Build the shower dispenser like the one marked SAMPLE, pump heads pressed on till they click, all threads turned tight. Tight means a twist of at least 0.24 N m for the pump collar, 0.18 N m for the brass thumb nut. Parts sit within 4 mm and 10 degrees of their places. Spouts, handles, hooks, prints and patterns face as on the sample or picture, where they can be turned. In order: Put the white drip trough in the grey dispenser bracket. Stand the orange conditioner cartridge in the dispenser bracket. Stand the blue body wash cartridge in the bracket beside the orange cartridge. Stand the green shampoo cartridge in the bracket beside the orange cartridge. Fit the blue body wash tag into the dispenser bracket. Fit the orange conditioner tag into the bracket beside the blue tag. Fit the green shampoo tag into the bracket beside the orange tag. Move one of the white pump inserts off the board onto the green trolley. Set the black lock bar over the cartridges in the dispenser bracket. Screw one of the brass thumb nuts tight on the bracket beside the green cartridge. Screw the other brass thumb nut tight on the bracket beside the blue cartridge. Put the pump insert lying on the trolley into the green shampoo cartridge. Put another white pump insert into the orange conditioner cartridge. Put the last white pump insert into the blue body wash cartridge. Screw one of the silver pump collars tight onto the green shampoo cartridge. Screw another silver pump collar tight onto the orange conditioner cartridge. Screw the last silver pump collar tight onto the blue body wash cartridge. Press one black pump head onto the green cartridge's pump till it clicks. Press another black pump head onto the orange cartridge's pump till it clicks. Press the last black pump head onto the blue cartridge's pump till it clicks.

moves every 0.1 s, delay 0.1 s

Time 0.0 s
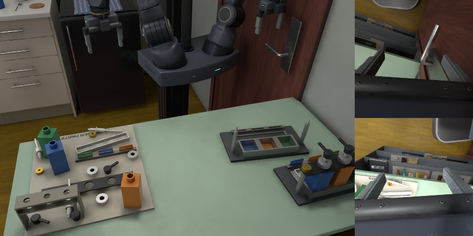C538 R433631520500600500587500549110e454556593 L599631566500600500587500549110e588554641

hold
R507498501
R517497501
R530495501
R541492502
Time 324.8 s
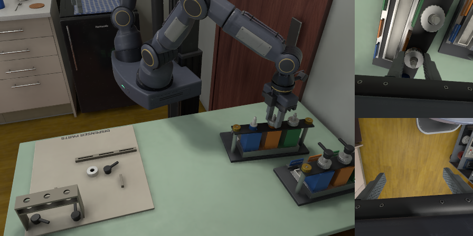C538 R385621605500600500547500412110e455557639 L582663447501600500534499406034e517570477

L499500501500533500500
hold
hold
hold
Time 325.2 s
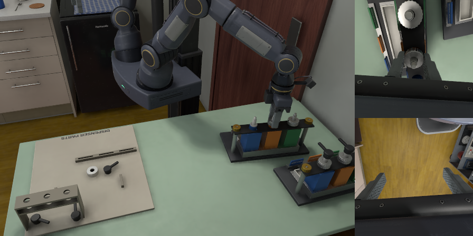C538 R385621605500600500547500412110e455557639 L582663447501600499497500400034e518570479

L499500501500500500510
L499500501500500500507
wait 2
L500499500
hold
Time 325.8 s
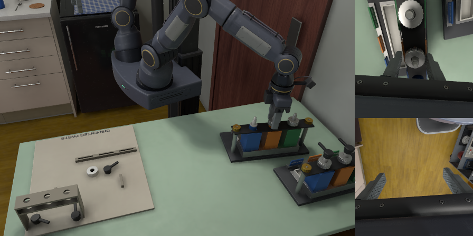C538 R385621605500600500547500412110e455557639 L581663448501600500497500400041e518570479

L500498500
L500497500
L500497499500488500500
L500498500500466500500
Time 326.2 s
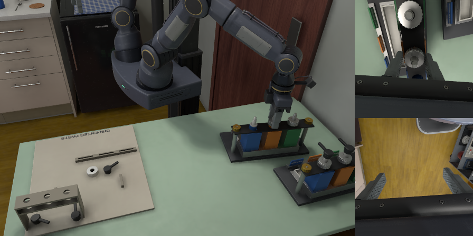C538 R385621605500600500547500412110e455557639 L582662447501600500502500400041e518570479

L500499500499450500500
L499499501499444500500
L499499501500444500500
L499499501500445501500
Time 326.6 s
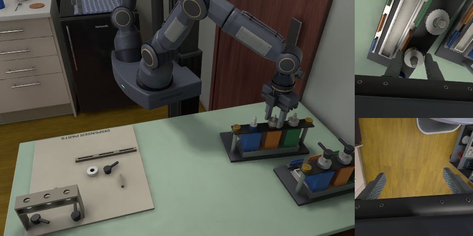C538 R385621605500600500547500412110e455557639 L582662447501600500570499429041e516571476

L500499500499444501500
L500499501500443500500
L499499501500445500500
L499500501500444500500
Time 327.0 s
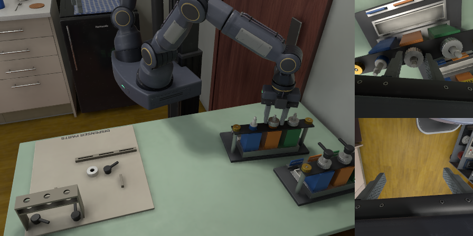C538 R385621605500600500547500412110e455557639 L582662447501600500600499492041e515572474

L499500501499444500500
L500499500500444500500
L500499500500444501500
L499499500499444501500
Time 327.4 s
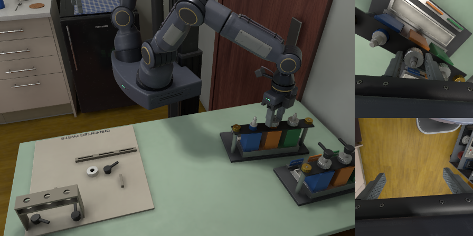C538 R385622605500600500547500412110e455557639 L582662447501600500575500567041e513573471

L499499501499444500500
L499499501500444500500
L499500501500444500500
L500500501500444500500
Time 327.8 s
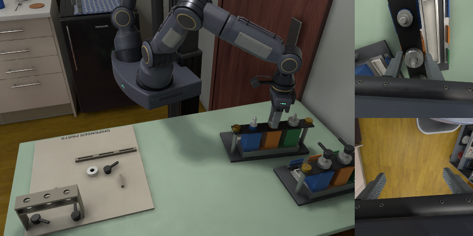C538 R385621605500600500547500412110e455557639 L582662447500600500493500600041e511575467

L500499501499444500500
L500499500499445500500
L499499501499445500500
L499499501500445501500
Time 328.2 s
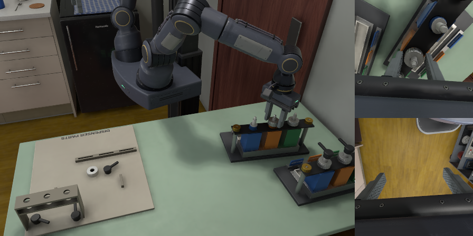C538 R385621605500600500547500412110e455557639 L582662447500600499430501571041e510577465

L499499501500444501500
L500500500500445500500
L499500500500444500500
L500499501499443500500
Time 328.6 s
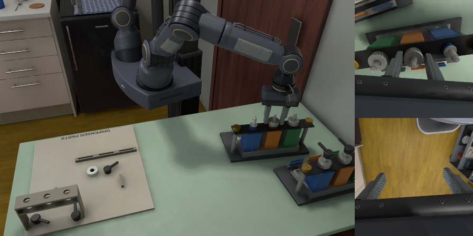C538 R385621605500600500547500412110e455557639 L582662447500600500401500489041e508581460

L500499501499444500500
L499499501500445500500
L499499501500456500500e495510490
L499499501500477500500
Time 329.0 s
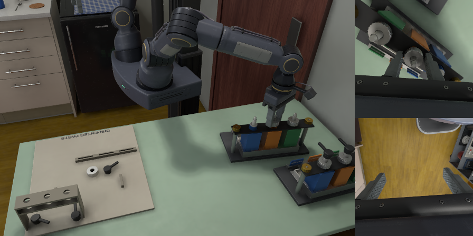C538 R385621605500600500547500412110e455557639 L582662447500600499435500424041e506585456

hold
L500500501
L500499501500500500491
L500499501
hold
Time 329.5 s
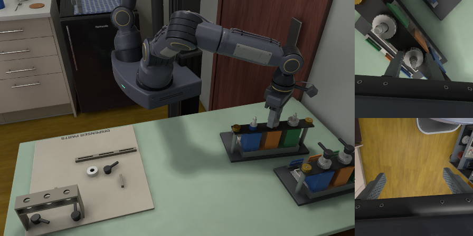C538 R385622605500600500547500412110e455556639 L582662447500600499440500420041e506586456

hold
hold
L499499500500500500495
hold
hold
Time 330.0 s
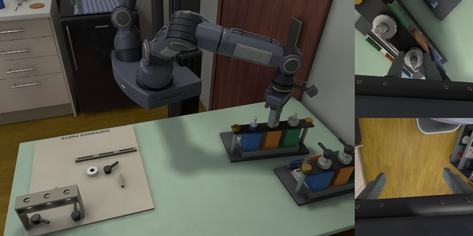C538 R385622605500600500547500412110e455556639 L582662447500600500440500420035e506586456

L500500501500512500500
L500500501500533500500
L499500501500549500500
L499500501500554500500
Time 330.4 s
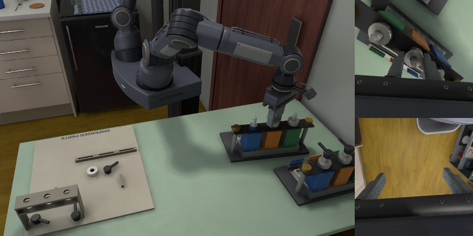C538 R385622605500600500547500412110e455556639 L582662447500600499413500450035e507583458

L499500501500554500500
L499500501500554500500
L499500501500555500500
L499500501500555500500
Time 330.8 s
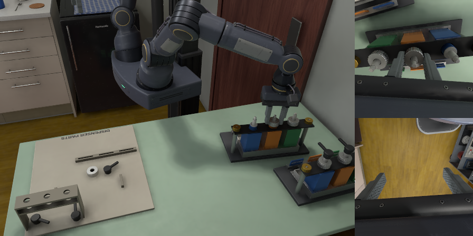C538 R385622605500600500547500412110e455556639 L582662447500600499404500526035e509579462

L499500501500554500500
L499500500500555500500
L499500500500554500500
L499500501500553500500
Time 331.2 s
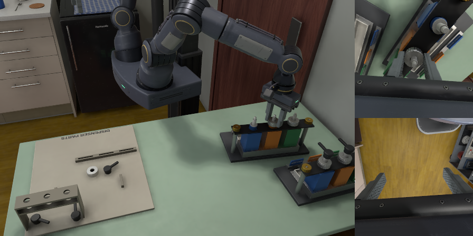C538 R385622605500600500547500412110e455556639 L582662447500600500450500587035e511576466

L499500501500546500500
L499500501500533500500
L499500501500522500500
L499500501500518500500
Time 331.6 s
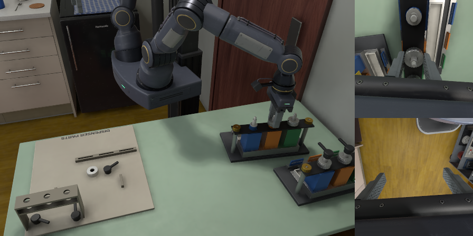C538 R385622605500600500547500412110e455556639 L582662447500600500497500600035e512575468

L499500501500517500500
L499500500500518500500
L499500501500526500500
L499500501500540500500
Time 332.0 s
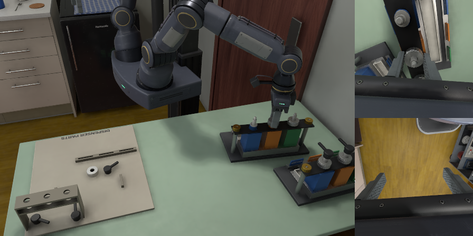C538 R385622605500600500547500412110e455556639 L582662447500600500530500595035e513574469

L499500501500549500500
L499500501500553500500
L499500501500555500500
L499500501500555500500
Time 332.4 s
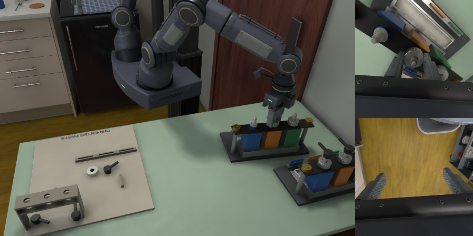C538 R385621605500600500547500412110e455556639 L582662447500600500582500558035e514573471

L499500501500553500500
L499500500500555500500
L499500500500555500500
L499500500500554500500
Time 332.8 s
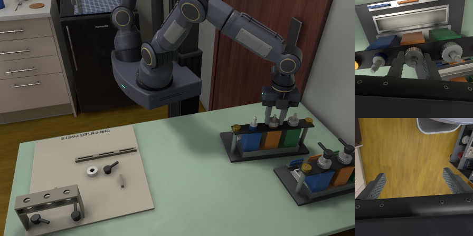C538 R385622605500600500547500412110e455556639 L582663447501600500596499473035e516571475

L499500501500554500500
L499500501500554500500
L499500501500555500500
L499500501500555500500
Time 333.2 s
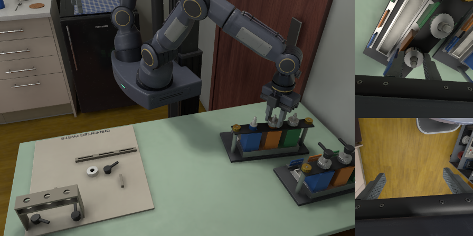C538 R385621605500600500547500412110e455556639 L582663447501600499550499413035e517570477

L499500501500555500500
L499500501500554499500
L499500500500542500500
L499500500500522500500
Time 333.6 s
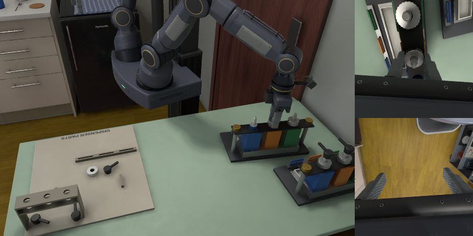C538 R385622605500600500547500412110e455556639 L582663447501600499478499402035e519570480

L499500500500506500500
hold
hold
L499500501500499500510
L499500501500499500507
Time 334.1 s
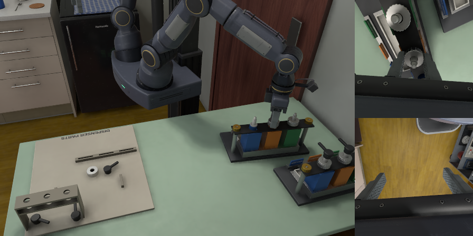C538 R385622605500600500547500412110e455556639 L582663447501600499473499404035e519569480

hold
hold
hold
L500499500
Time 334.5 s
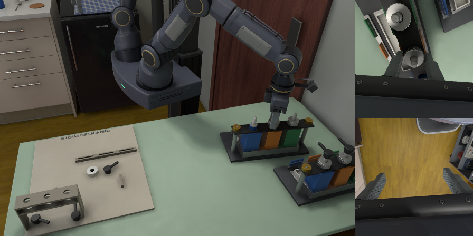C538 R385621605500600500547500412110e455556639 L582663447501600499474500403042e519570480

L500499500500489500500
L500499501500468500500
L500499501500452500500
L499499500499447500500
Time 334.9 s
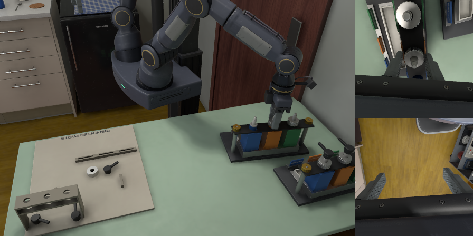C538 R385621605500600500547500412110e455556639 L582663447501600500504500400042e519570479

L499499500499446500500
L499499501500445500500
L500500501500446500500
L500500500500445500500
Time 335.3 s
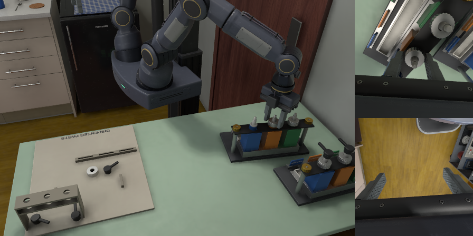C538 R385621605500600500547500412110e455556639 L582663447501600500573499432042e517571477

L499499500499446501500
L499499501499445501500
L499499502500446500500
L499500501500446500500
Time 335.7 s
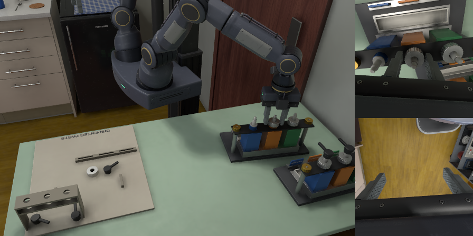C538 R385621605500600500547500412110e455556639 L582663447500600500599500514042e515572473

L499499500500447500500
L500499500500446500500
L500499500499446500500
L499500501499445500500
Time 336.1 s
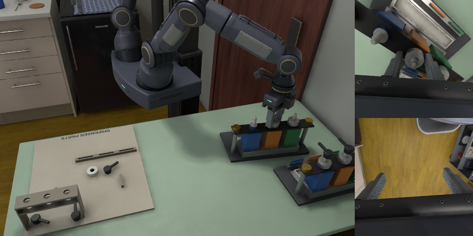C538 R385621605500600500547500412110e455556639 L582663447501600500568499573042e514573471

L499500501500446501500
L500499501500445501500
L500499501499447500500
L499499501499446500500
